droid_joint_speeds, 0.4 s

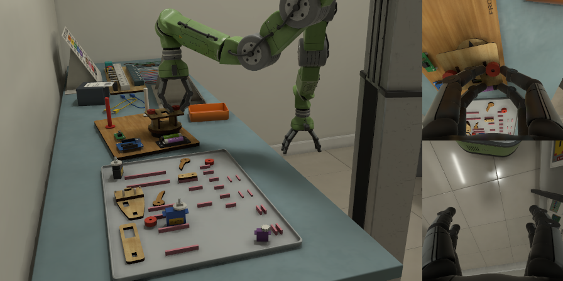R joints 92 -14 25 45 162 66 62, 70 -458 601, 0 0 -100, 99 13 0, 126, tips 18 -74 147, 18 74 147, -18 74 147, -18 -74 147. L joints -29 33 2 73 116 147 162, 528 -27 924, -3 10 -99, -97 -24 0, 23, tips 18 19 147, 18 -20 147, -18 -18 147, -18 18 147. Torso joints 788. Base. Camera 314 1284 1314, 8 -93 -36, -100 -7 -3

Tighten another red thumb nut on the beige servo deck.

[0.00, 0.00, 0.00, 0.00, 0.00, 0.00, 0.00, 0.00, 0.000, 0.000, 0.000, 0.000, 0.000, 0.000, 0.000, 0.000, 0.000, 0.000, 0.000, 0.000, 0.00, 0.00, 0.00, 0.00, 0.00, 0.00, 0.00, 0.97, 0.000, -0.034, -0.017, 0.000, 0.047, -0.024, 0.000, 0.052, -0.024, 0.000, -0.053, -0.026, 0.000, 0.000, 0.000, 0.000]
